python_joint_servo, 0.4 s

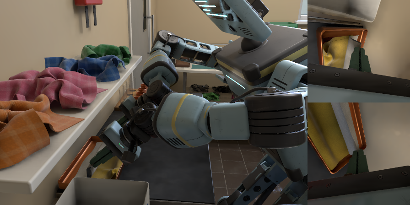R joints 136 0 -114 92 -122 81 24, 599 20 78, 75 -18 -64, 62 -16 77, 2. L joints -43 130 61 107 49 -41 -21, 650 230 77, 75 -18 -64, 62 -15 77, 2. Torso joints 388. Base. Camera 561 925 498, -10 -93 -34, -99 11 -1
right.servo_j([2.382, -0.005, -1.994, 1.606, -2.123, 1.412, 0.414])
right.gripper.move(0.002)
left.servo_j([-0.748, 2.277, 1.067, 1.875, 0.856, -0.721, -0.372])
left.gripper.move(0.002)
torso.move(0.388)
base.move(0.000, 0.000, 0.000)

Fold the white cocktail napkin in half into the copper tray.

right.servo_j([2.347, -0.014, -1.990, 1.645, -2.102, 1.426, 0.449])
right.gripper.move(0.000)
left.servo_j([-0.779, 2.243, 1.067, 1.933, 0.861, -0.765, -0.374])
left.gripper.move(0.000)
torso.move(0.389)
